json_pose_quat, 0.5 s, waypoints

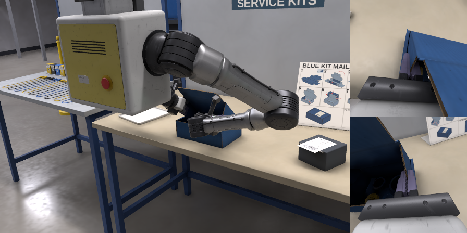R 438 -106 914, 99 0 -17, 0 -100 -1, 2. L 456 111 917, 78 1 -63, 2 -100 2, 2. Base. Camera -694 -838 1416, 71 62 -33, 64 -77 -7
{"right": {"position": [0.438, -0.106, 0.914], "rotation": [0.005, -0.765, 0.004, -0.644], "gripper": 0.002}, "left": {"position": [0.456, 0.111, 0.917], "rotation": [0.002, 0.902, 0.014, 0.431], "gripper": 0.002}, "base": [0.000, 0.000, 0.000]}

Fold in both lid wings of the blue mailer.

{"right": {"position": [0.437, -0.106, 0.912], "rotation": [0.006, -0.768, 0.002, -0.640], "gripper": 0.000}, "left": {"position": [0.456, 0.110, 0.917], "rotation": [-0.001, 0.902, 0.013, 0.432], "gripper": 0.026}}
